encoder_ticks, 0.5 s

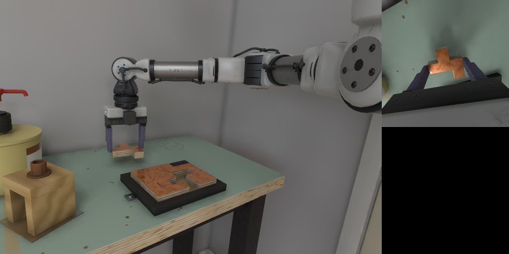R joints 43 88 -94 85 -92 86 60, 818 -6 51, 1 -1 -100, -29 -96 0, 82. Torso joints 633. Camera 226 376 299, 64 -72 -25, -73 -68 7
2539,3049,984,3020,996,3029,2725,82,633

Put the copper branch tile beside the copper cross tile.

2652,3072,991,3223,1017,3041,2423,74,633
